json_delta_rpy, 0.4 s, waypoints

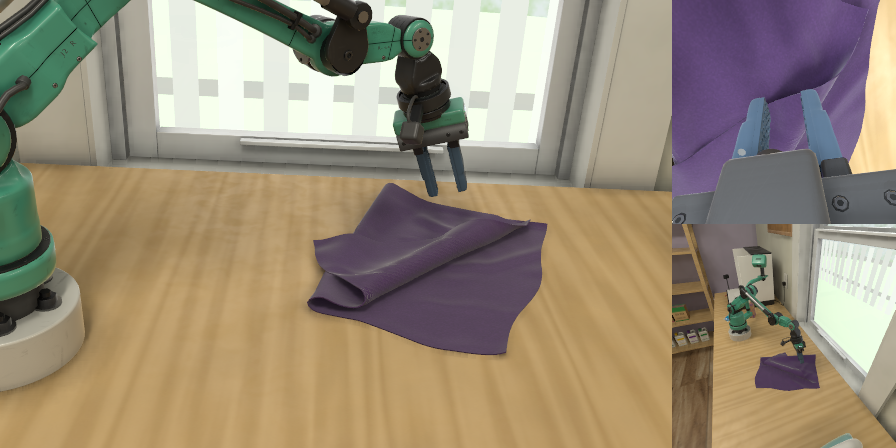R 477 -119 71, 30 -16 -94, 56 -77 31, 23. Camera -195 -615 420, 63 63 -44, 72 -69 4

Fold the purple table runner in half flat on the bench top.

{"arm": {"position": {"x": -95.7, "y": 60.8, "z": 0.4}, "rotation": {"roll": 8.1, "pitch": 13.4, "yaw": -21.3}}}
